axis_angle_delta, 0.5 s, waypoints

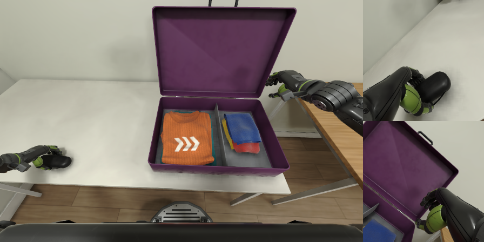R 553 -372 307, 47 2 -88, 88 8 47, 34, tips 15 22 125, 21 71 125, 4 71 125, -12 72 122, -27 73 109. L 355 627 26, -2 -1 -100, -99 11 1, 56, tips 16 -11 124, 21 -82 125, 4 -83 125, -12 -82 122, -27 -79 109. Base. Head 0 52. Camera 97 1 675, 62 0 -79, 0 -100 0

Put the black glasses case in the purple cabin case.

right position: 0.0 0.0 0.0; gripper: 3.4; thumb: 0.0 0.0 0.0; index: 0.0 0.0 0.0; middle: 0.0 0.0 0.0; ring: 0.0 0.0 0.0; little: 0.0 0.0 0.0
left position: 0.4 -2.1 9.0; rotation: 0.02 -0.03 1.00 0.5; gripper: 4.2; thumb: 0.0 -1.4 -0.2; index: 0.0 0.8 -0.1; middle: 0.0 0.5 -0.1; ring: 0.0 0.3 0.0; little: 0.0 0.0 0.0
base: 0.0 0.0 0.0
head: -0.1 0.1
